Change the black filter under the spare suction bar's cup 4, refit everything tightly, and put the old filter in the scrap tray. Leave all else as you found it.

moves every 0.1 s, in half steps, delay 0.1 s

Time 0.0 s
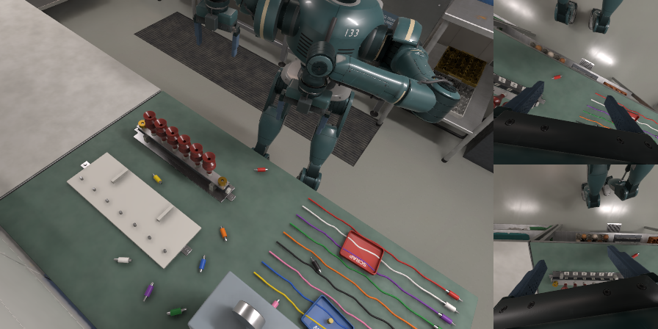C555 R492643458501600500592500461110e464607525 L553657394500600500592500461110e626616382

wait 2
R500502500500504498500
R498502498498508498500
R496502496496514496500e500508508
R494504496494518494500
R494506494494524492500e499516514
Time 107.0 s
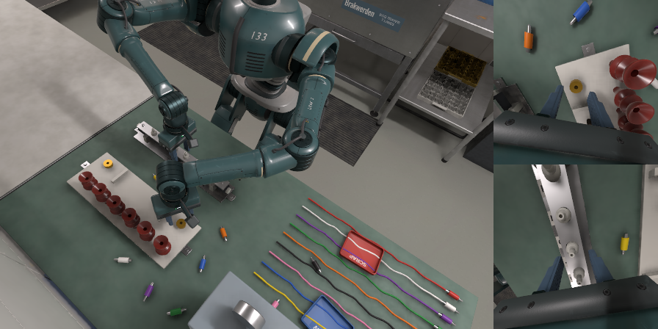C555 R468698393500600501439501421046e423617448 L473697336501600500407501462044e545637356

R500472500
R500460498
R498458500
R490466498500490500497
R478476497500476500497
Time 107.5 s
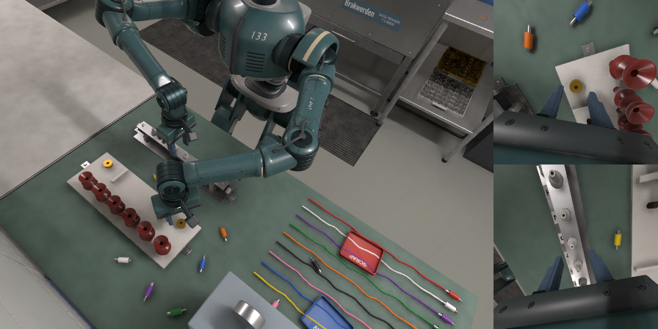C555 R467689393500600501442501419043e422613450 L473697336501600500407501462044e545637356

R456488492500462500500
R431494489500448500500
R415500488500438500500
R405502486500432500500
R401506487500430500500
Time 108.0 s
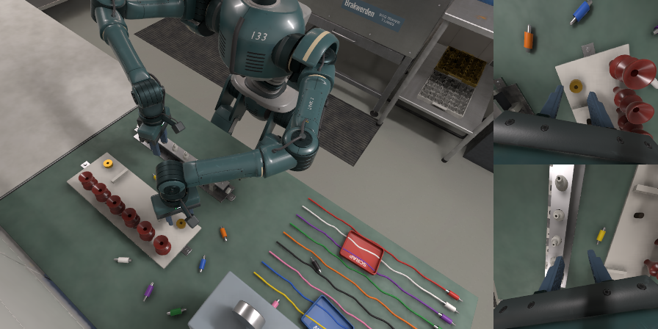C555 R448687390501600501487501401043e416617456 L473697336501600500407501462044e545637356

R399506485500428500500
R399508485500428502500
R401512485500426502500
R405516486500426500500
R413522488500430500500
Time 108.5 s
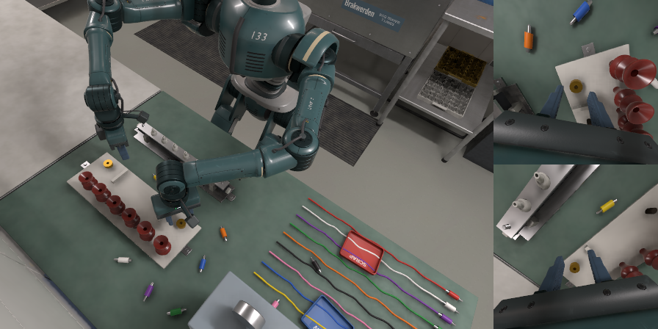C555 R422690385502600501552500415043e412624459 L473697336501600500407501462044e545637356

R434526491498438502500
R462528494498452502500
R482522497500470500500
R494510498
hold
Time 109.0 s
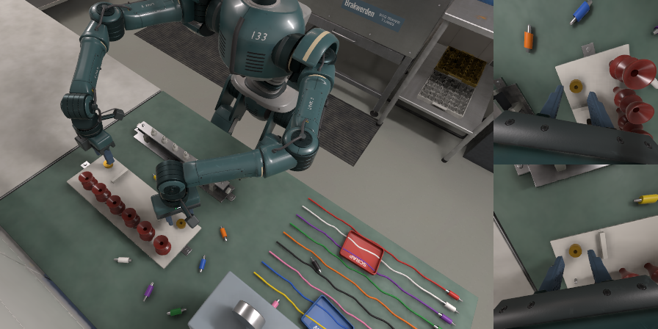C555 R412695384502600501579499439043e412629458 L473697336501600500407501462044e545637356

hold
hold
R500518500e502500498 L500518500
R498536500 L498536500
R498542498500498500500 L498542500
R500538500 L498538500
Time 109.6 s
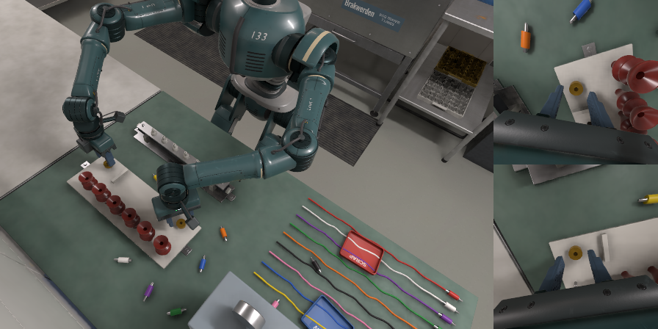C555 R411700384502600501579499439043e413631457 L473702336501600500407501462044e545640357

R500522500 L500522500
hold
hold
R502500500500500500460 L500500502502500500460
R500500500500500500460 L500500500502500500460
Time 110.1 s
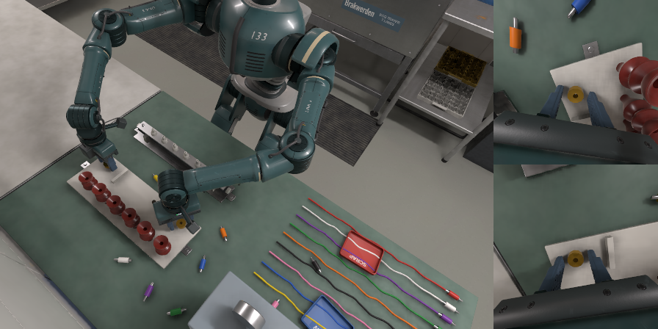C555 R411704384502600500580499439043e413633457 L472706336501600500407501462044e544641357

R500500500500500500460 L500500500500500500460
L500500500500500500467
hold
hold
hold
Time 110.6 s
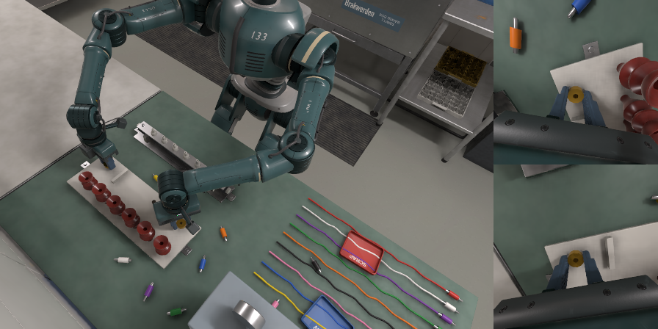C555 R411704384502600500580499439027e413633457 L473706336501600501407501462027e544642357

hold
R500482500500498500500 L500484502500498500500
R502464504500492500500 L502466506500492500500
R511448516500484500500 L513448515500484502500
R520444533500478500500 L527440527500476500500
R532448551500474500500 L542446542500472500500
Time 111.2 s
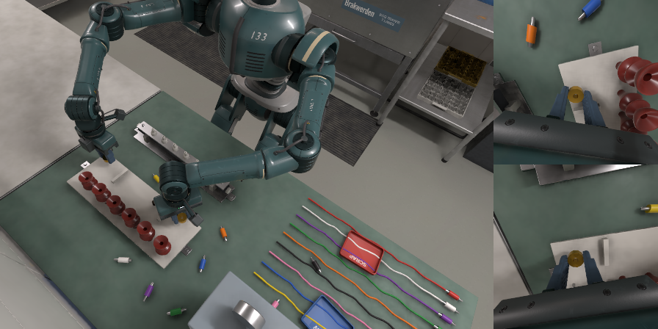C555 R414695387501600500586499448027e410627462 L475696340500600501412500452027e549637355

R543458566500472500500 L553458558500472500500
R547470574500472500500 L561472565502472498500
R550480578502474498500 L563480567502474498500
R550488578502476498500e483484555 L563488567502474500500
R547492574502476500500e485486555 L561494565502476500500
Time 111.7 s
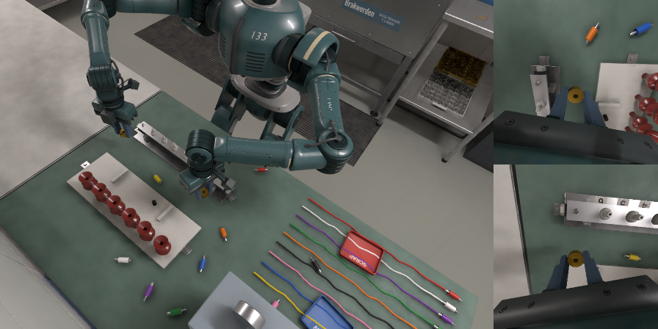C555 R425687407500600500596500472027e403621479 L491689356500600500427500431027e567634353

R541498564502478500500e488494545 L553498558502478498500
R532504553502482498500e492500534 L540504546500480498500
R522512533502488498500e495502520 L525512529500486498500e520498503
R511516516500492500500 L513516513502492500500
R504512506500496500500 L504510504
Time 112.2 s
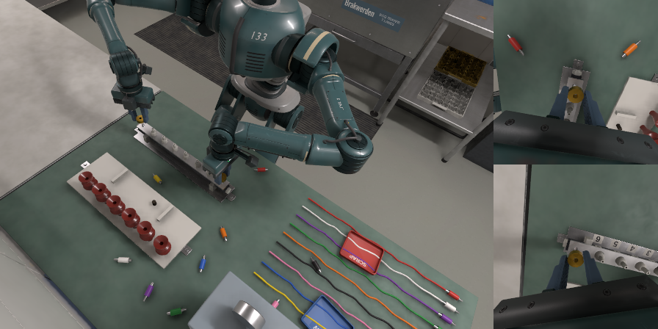C555 R433689419500600501599500486027e402621486 L501690367500600501439501421027e575634354

hold
R500500500
L500500500
L500502500
R500508500 L500508500
R500514500 L500514500
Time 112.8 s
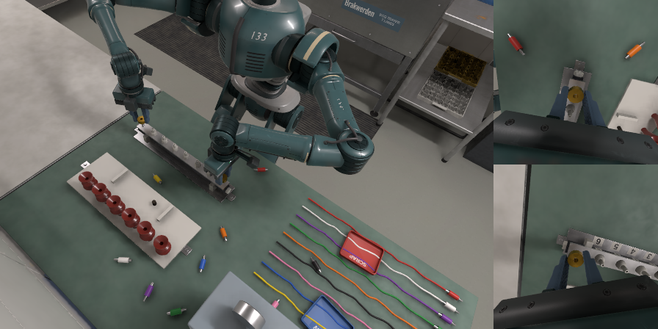C555 R433690419500600501599500487027e401621486 L501691367500600501439501421027e576635354

R500518500 L500518500
R500516498 L500518500
R498512500
L502504500
hold
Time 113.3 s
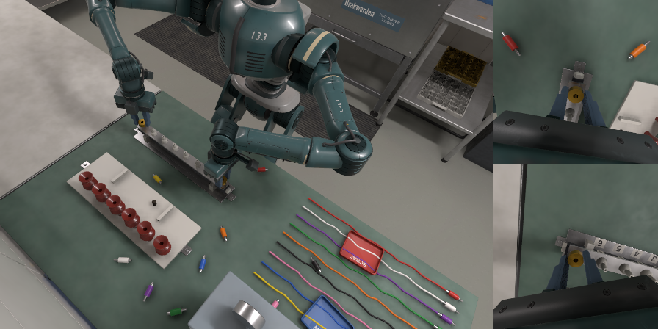C555 R433693419500600501599500487027e401623486 L501694367500600501439501421027e576636354

hold
R500504500500536500500 L502504500500536500500
R500504500500574500500 L502504500500576500500
R500504500500598500500e500498500 L502504500500598500500
R500502500500608500500 L502504500500606500500
R500502500502612500500e502496496 L502504500500612500500
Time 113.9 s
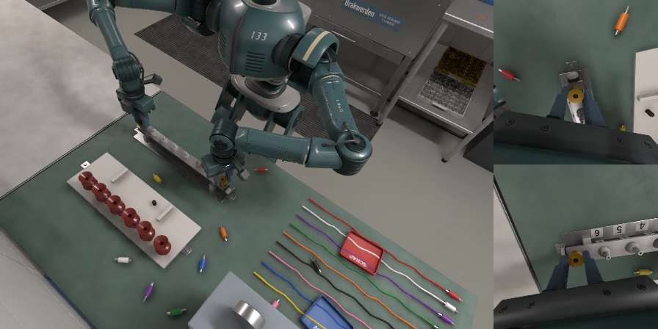C555 R433693419500600501570501429027e401622486 L501694367501600501403501475027e575636354

R500502500502612500500 L502504500500612500500
R500502500500612500500e502490500 L502504500500612502500e502494502
R500502500500612500500 L502504500500612502500
R500502500502612500500 L502504500500612500500
R500502500502612500500 L504504500500612500500
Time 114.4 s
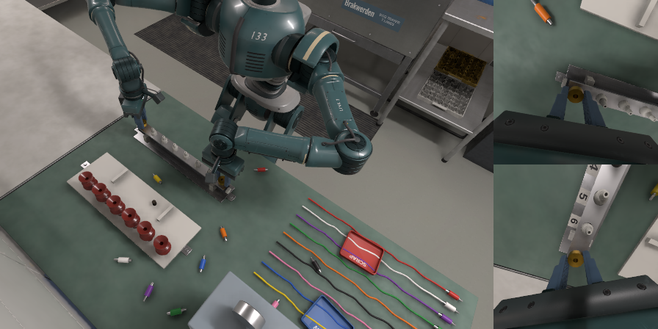C555 R433693419500600501474501404027e402621485 L501694367501600500429500571027e575635354

R500502500500612500500e502494498 L504502500500612500500
R500502500502610500500 L504502500500612500500
R500502500502610500500 L504502500500612500500e504492500
R500502500502612500500 L504502500500612500500
R500502500502612500500e502490498 L504502500500612498500
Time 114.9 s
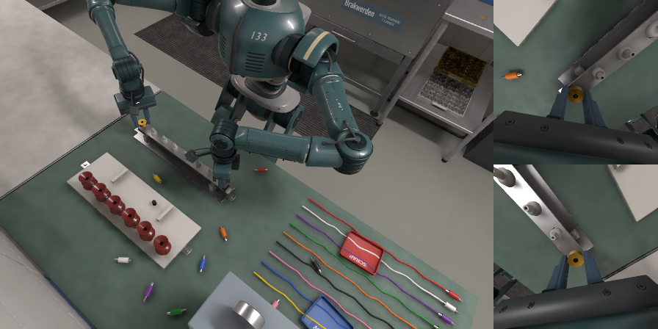C555 R433693419500600501404501474027e402620485 L501694367500600500525500597027e575634354

R500502500500610500500 L504502498500612498500
R500502500500610500500 L504502498500614500500
R500502500502612500500 L504502498500612500500
R500502500502612500500e502490498 L504502498500612500500
R500502500502610500500 L504502498500612500500
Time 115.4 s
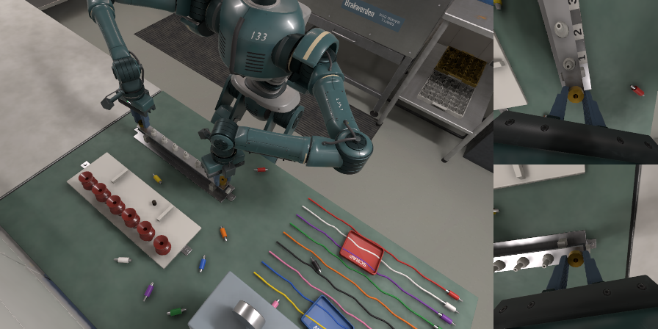C555 R433693419501600501429500570027e402617485 L501694367500600501596500527027e575635354

R500502500502610500500 L502502498500612500500
R500502500502612500500e502492498 L502502498500612500500e500494500
R500502500502612500500 L502502498500612500500
R500502500502610500500 L502502498500610500500
R500500500502602500500e504490496 L502502498500602500500
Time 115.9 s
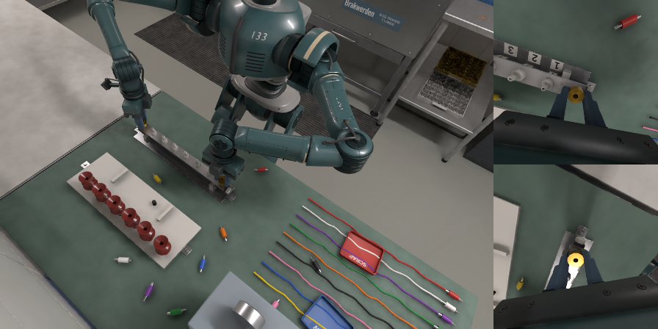C555 R433693419501600500524499597027e403616485 L501695367501600501572500431027e575634354

R500500500502588500500 L502502498500588500500
R500500500502552500500 L502502498500554502500
R500500500502518500500
L502502498500502500500
hold
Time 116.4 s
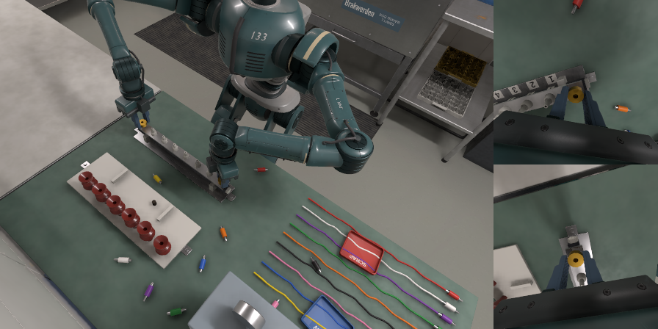C555 R433693419500600500561500579027e403614484 L501695367500600501537500407027e575634354

R500502500502500500510 L502502498500498500510
R500502500502500500509 L502502498500498500509
hold
hold
R500498500500494500500 L498500502500494500500
R500498500500462500500 L498500500500464500500
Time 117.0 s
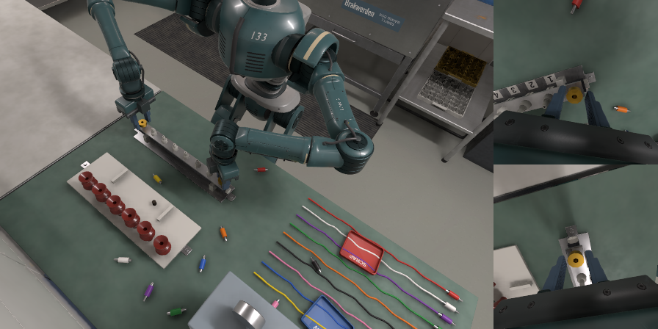C555 R433693419500600501561499579036e403614484 L501695367500600501539500408036e576634354

R500500500500428500500 L500500500500428500500e498496500
R500502500500406498500 L500500500500404500500
R500500500498396498500 L500500500500394500500
R498500500498390500500 L500500500500390498500
R498500500500388500500e500504500 L500500500500390500500e500498500
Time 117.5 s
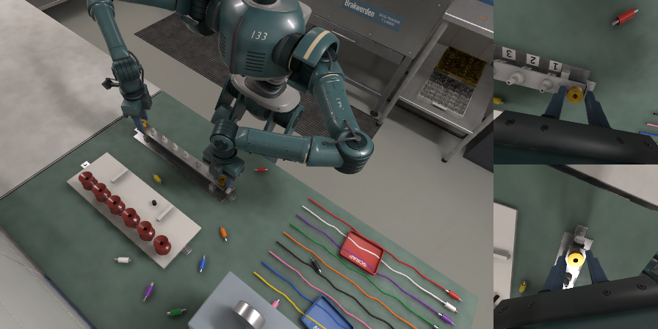C555 R433693419501600501489499599036e402617485 L501695367500600501592500460036e575635354

R500502500500388500500 L500500500500390500500
R502500500498390500500 L500500500500390500500
R500500500498390500500 L500500500500388500500
R500500500500390500500e500504498 L500500500500388500500
R500500500500388500500 L500500500500390500500
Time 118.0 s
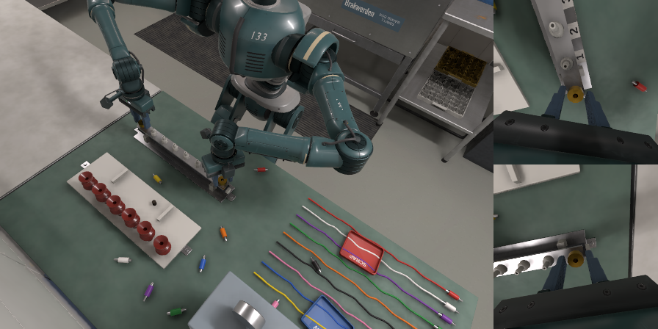C555 R433693419501600501409500541036e402619485 L501695367500600501581499559036e575635354

R500500500500388500500 L500500500500390500500e498498500
R500500500500390500500 L500500500500388500500
R500500500500390500500 L500498500500388500500
R500500500500388498500e498502504 L500500500500390498500
R500500500500388498500 L500500500500390498500
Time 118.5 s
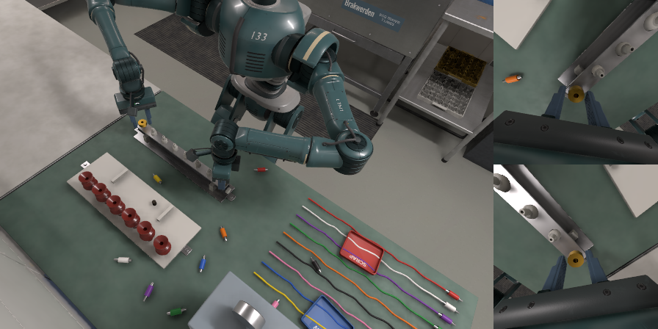C555 R433693419500600501419501442036e402620485 L501695367500600501490499600036e575635354

R500500500498390500500 L500500500500390500500e500496500
R500500500498390500500 L500500500500388500500
R500500500500390500500 L500500500500388500500
R500500500500390500500e500500500 L500500500500390500500
R500500500500388500500 L500500500500390498500
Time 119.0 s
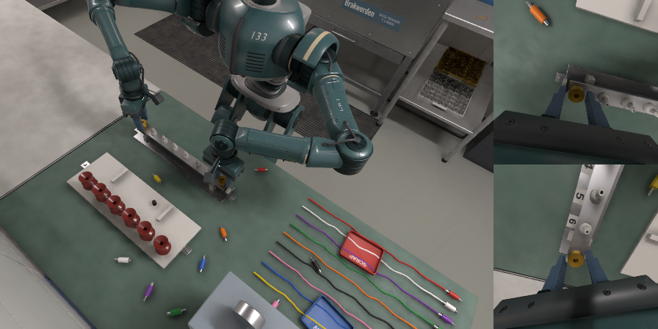C555 R433693419500600501509501400036e402621485 L501695367500600501409500542036e576636354

R500500500500388500500 L500500500500388498500
R500502500500390500500 L500500500500388500500e502496500
R500500500500392500500 L500500500500392500500
R500498500500398500500 L500500500500400500500
R500500500500412498500 L500502500500412498500
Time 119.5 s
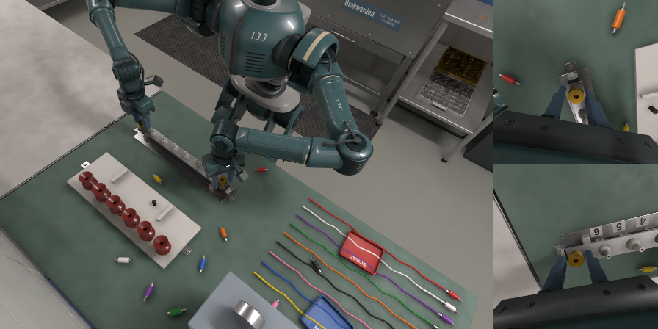C555 R433693419500600501590500456036e401623486 L501695367500600501417501445036e576636354

R500502500500448498500e500498500 L500500500500446498500
R500500500500482500500
hold
R500500500500500500464 L500502500500500500464
hold
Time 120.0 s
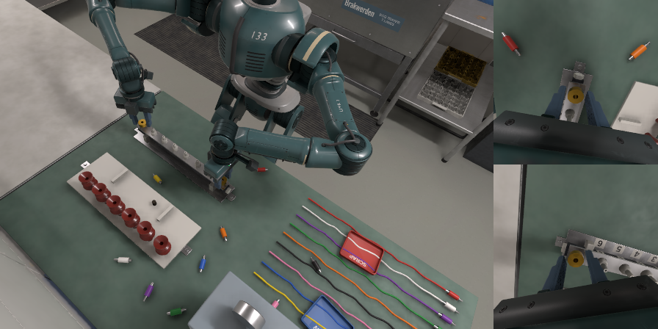C555 R433693419501600501599500487036e401623486 L501695367501600501439501421036e575636354

hold
hold
R500500500500506500500 L500500500500506500500
R500500500500536500500 L500500500500538500500
R500502500500572500500 L500500500500572500500
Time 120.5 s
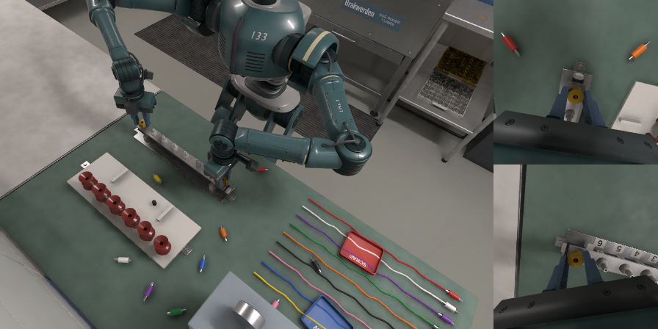C555 R433693419501600501598499482027e401623486 L501695367501600501435501424027e575636354

R500500500502596500500 L500500500500594500500
R500500500502606500500e502490498 L500500500500606502500
R500500500500610502500 L502500502500610502500
R500500500500610502500 L502500502500612500500e500494500
R500500500502610500500 L502500502500612500500
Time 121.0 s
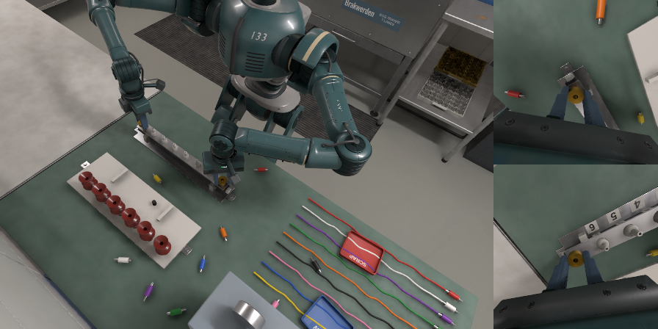C555 R433693419501600501544500410027e401621486 L501695367500600500400500506027e575636354

R500500500502612500500 L502500502502610500500
R500500500502612500500 L502500502502610500500
R500500500502610500500e502490498 L504500502500612500500e502494498
R500500500502610500500 L504500500500612500500
R500500500502612500500 L504500500502610500500
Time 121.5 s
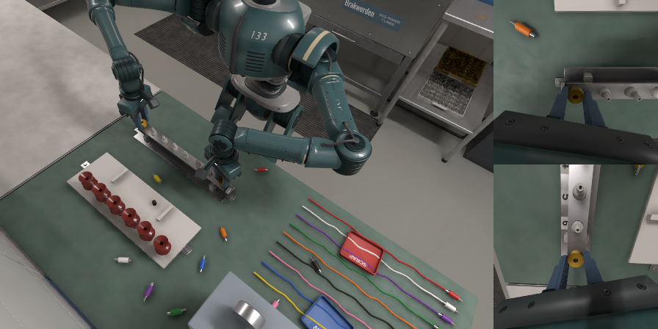C555 R433693419501600500446501416027e402620486 L501695367500600500455500589027e575635354

R500500500502612500500 L504500500502610500500
R500500500502612500500e502490498 L504500500500612500500
R500500500502610500500 L504500500500612500500
R500500500502610500500 L504500498500610498500e500494500
R500500500502612500500 L504500498500610498500
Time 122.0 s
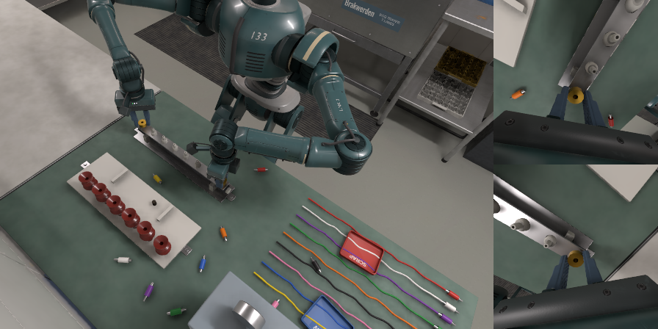C555 R433693419500600501400500504027e402618485 L501695367500600500554500584027e575635354

R500500500502612500500 L504500498500610500500
R500500500500610500500 L504500498500610500500
R500500500500610500500e504492498 L504500496500610500500
R500500500502612500500 L504500496500612500500e500494500
R500500500502612500500 L502500496500612500500
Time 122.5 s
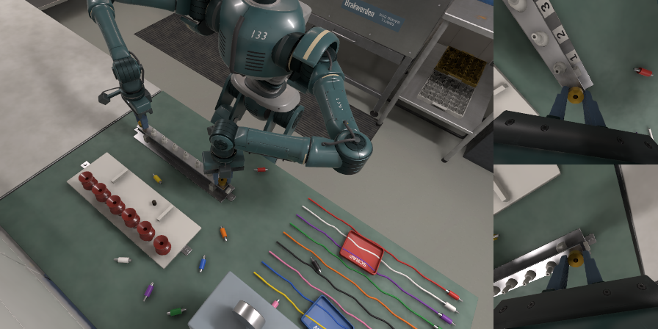C555 R433693419500600501453500588027e403617484 L501695367500600501600500496027e575635354

R500500500502612500500 L502500496500610500500
R500500500502610500500e504488496 L502500496500608500500
R500500500502602500500 L502500496500602500500
R500500500502586500500 L500500498500588500500
R500500500502552500500 L500500498500552500500
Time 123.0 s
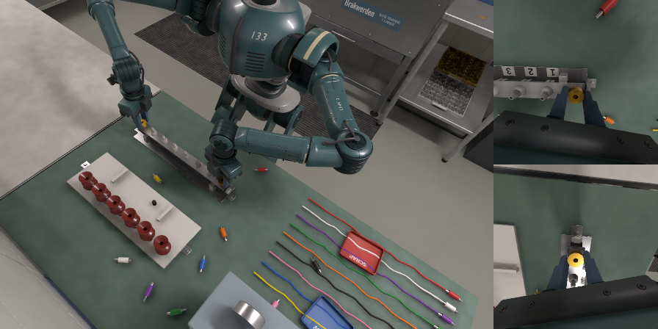C555 R433693419500600500548499588027e403615484 L501695367501600501552500414027e575634354

L500500498500518502500
hold
hold
R500500500502500500510 L500500498500500500510
R500500500502500500509 L500500498500500500509
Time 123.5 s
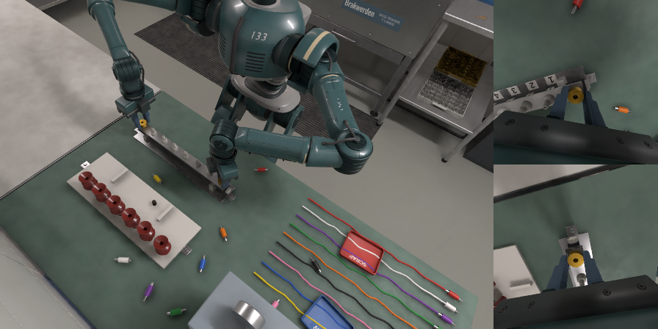C555 R433693419500600501561499579027e403615484 L501695367501600501538500407028e575635354

hold
hold
R500500500500494500500 L500500500500492500500e500490498
R500500500500464500500 L500500500500462500500
R500500500500428498500e498502502 L500498500500428500500
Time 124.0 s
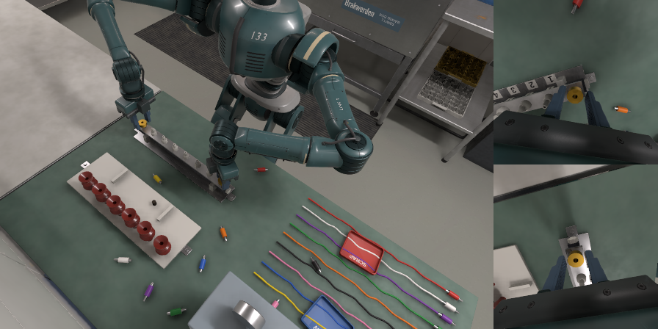C555 R433693419500600501557499582036e403615484 L501695367501600500543500410036e575633354

R500500500500406498500 L500500502500406500500
R500502500498394500500 L500500500500394500500
R500502500498390500500 L500500500500390500500
R500500500500390500500 L500500500500390500500
R500500500500390500500e500500500 L500500500500390500500
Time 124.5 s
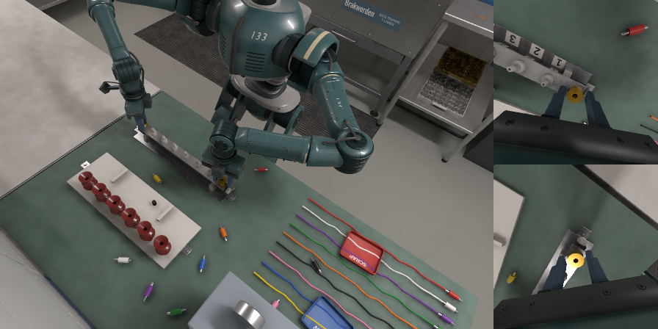C555 R433693419500600501468499595036e402618484 L501695367500600501598500480036e575634354

R500500500500388500500 L500500500500388500500
R500498500500388500500 L500500500500388500500
R500500500500390498500 L500500500500390498500e496500500
R500500500498390498500 L500500500500390498500
R498500500498388500500 L500500500500390500500
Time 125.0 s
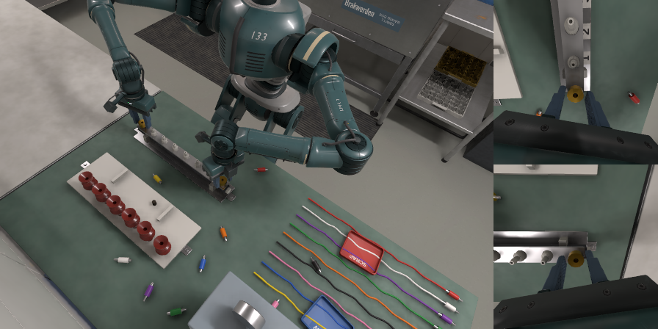C555 R433693419501600501402500521036e402618485 L501695367501600501567499574036e575635354

R500502502500388500500 L500502500500388500500e500502500
R500500500500390500500 L500500500500388500500
R500500500500390500500 L500500500500390500500
R500500500500390500500 L500500500500390500500e498498500
R500500500500388498500e500502502 L500500500500388498500
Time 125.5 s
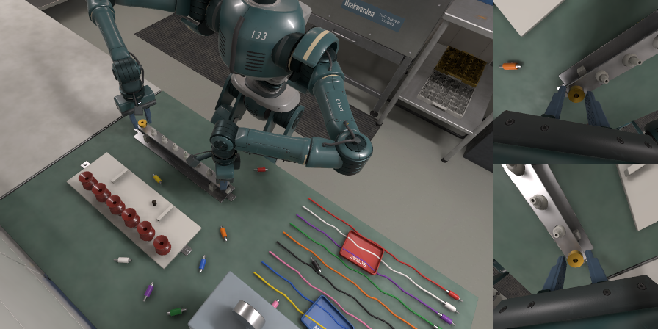C555 R433693419500600501432501426036e402621485 L501695367500600501470499595036e576635354

R500500500500388498500 L500498500500388498500
R500498500498390500500 L500498500498390500500
R500500500498390500500 L500500500498390500500
R500500500500388500500e500498500 L500502500500390500500
R500500500500388500500 L500502500500388500500
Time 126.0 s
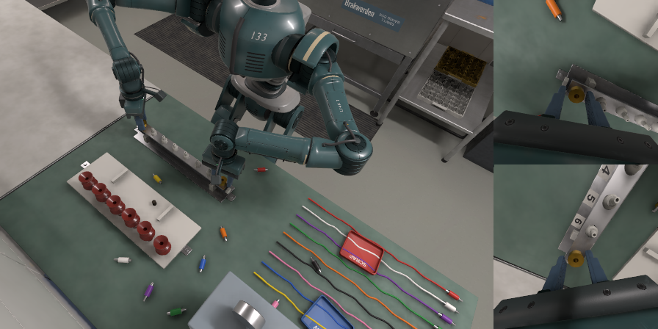C555 R433693419500600501529501404036e401622486 L501695367500600500403500523036e576636354

R500500498500390500500 L500500500500388500500e498498500
R500502500500392500500 L500498500500392500500
R500500500500398500500 L500500500500398500500
R500500500500412500500 L500502500500412498500
R500500500500448500500 L500500500500448500500
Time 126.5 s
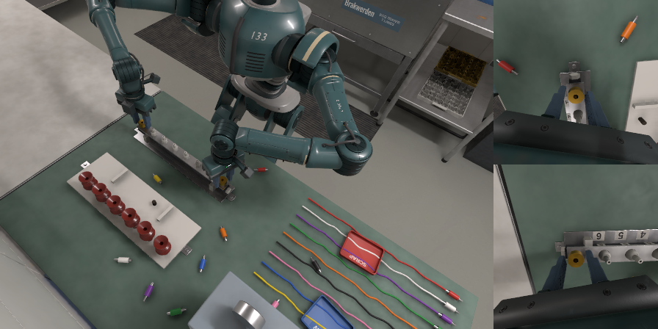C555 R433693419500600501596500472036e401623486 L501695367500600500428500431036e575637354

R500500500500482500500 L500500500500482500500
hold
R500500500500500500464 L500500500500500500464
hold
hold
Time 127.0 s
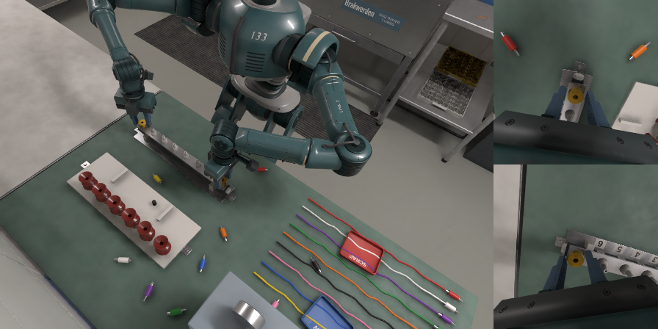C555 R433693419500600501599500487027e401623486 L501695367500600500439500421029e576637354

hold
R500500500500506500500 L500500500500506500500
R500500500500538500500 L500500500500538500500e500494500
R500500500500572500500 L500500500500572500500
R500500500500594500500e502494498 L500500500500594500500
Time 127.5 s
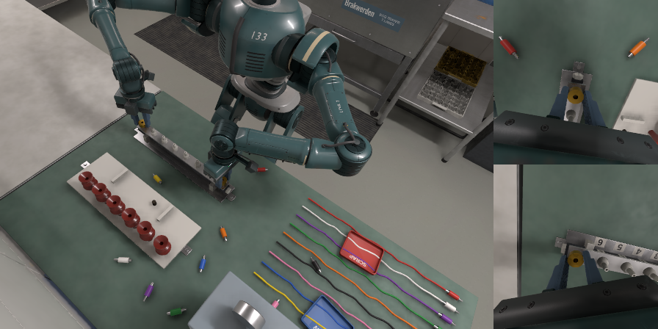C555 R433693419500600501595500468027e401623486 L501695367500600500425500434027e576636354

R500500500500606500500 L500500502502606500500
R500500500500610500500 L502500502502610500500e498496500
R500500500500610500500 L502500502500612500500
R500500500500610500500e502492498 L502500502500612500500
R500500500502612500500 L502500502500612500500
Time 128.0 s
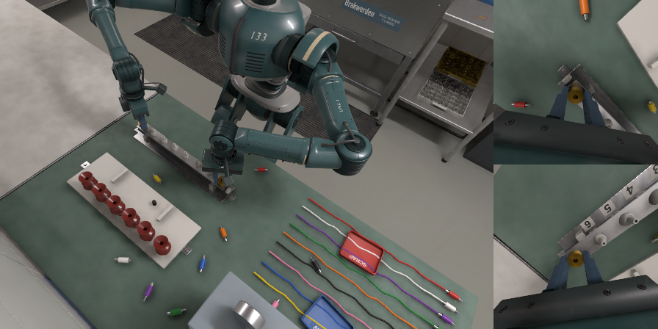C555 R433694419500600501525501403027e401622486 L501695367500600500404500527027e575636354

R500500500502612500500 L504500502500610500500
R500500500500612500500e502492498 L504500502502610500500e502492500
R500500500502612500500 L504500502502612500500
R500500500502610500500 L504500500500612500500
R500500500502610500500 L504500500500610500500
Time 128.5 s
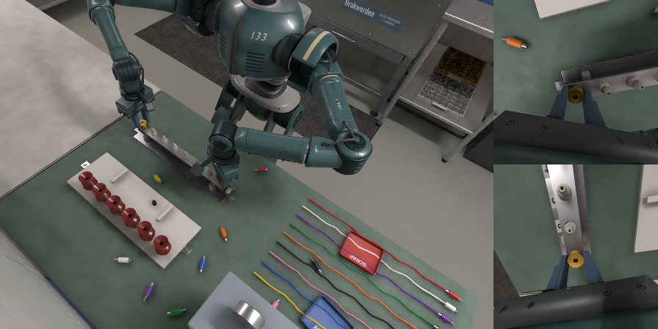C555 R433694419500600501429501429027e402620485 L501695367500600500474500597027e575635354

R500500500502612500500e502492498 L506500500500610500500
R500500500502612500500 L506500500500610498500
R500500500500610500500 L506500498500610498500
R500500500500610500500e502492498 L506500498500612498500e502492500
R500500500502612500500 L504500498500612498500
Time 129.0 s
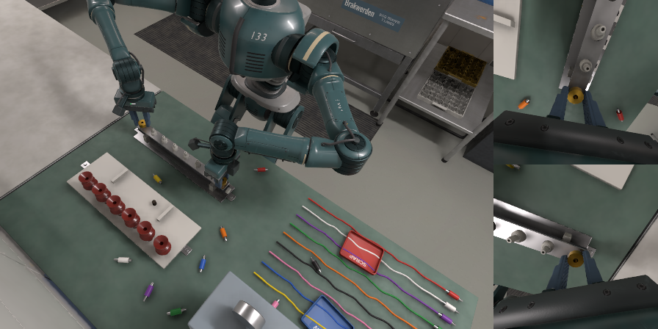C555 R433694419500600501403500525027e402619485 L501695367500600501570500571027e575635354

R500500500502612500500 L504500496500610500500
R500500500502610500500 L504500496500610500500
R500500500502610500500e504488496 L504500496498610500500
R500500500502612500500 L502500496498610500500
R500500500502612502500 L502500496500612500500e498494500
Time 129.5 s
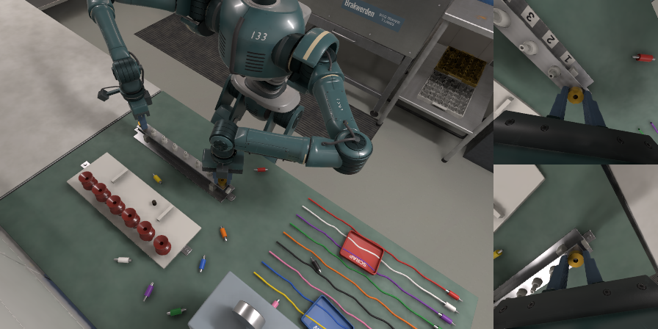C555 R433694419501600501472500596027e403617485 L501695367500600501597500476027e575635354

R498500500502610502500 L502500496500610500500
R500500500502602500500 L502500496500602502500
R500500500502588500500 L500500496500586502500
R500500500502552500500 L500500498500552500500
R500500500502518500500
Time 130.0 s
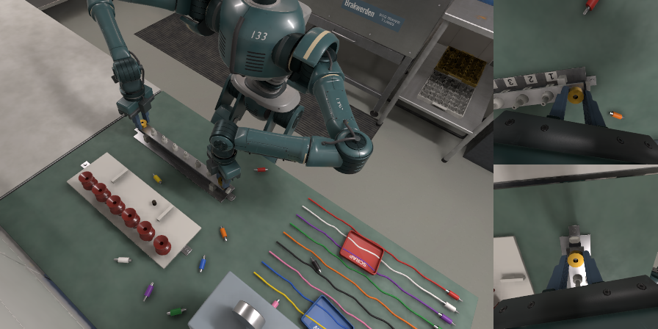C555 R433694419500600500558500581027e403616484 L501695367501600501541500409027e575634354

hold
hold
R500500500502500500510 L500500498500500500510
R500500500502500500509 L500500498500500500509
hold
